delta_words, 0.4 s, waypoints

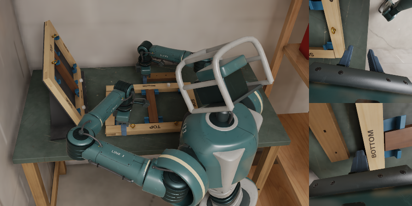R -8 1126 1396, 0 100 0, 11 0 -99, 0. L -81 1033 975, 0 100 -1, -10 0 -99, 40. Base. Camera 1149, 3 67 74, 100 -4 0

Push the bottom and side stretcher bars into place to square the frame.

R down 4 near 2 tipaway 0 open 1 L right 0 B500500500
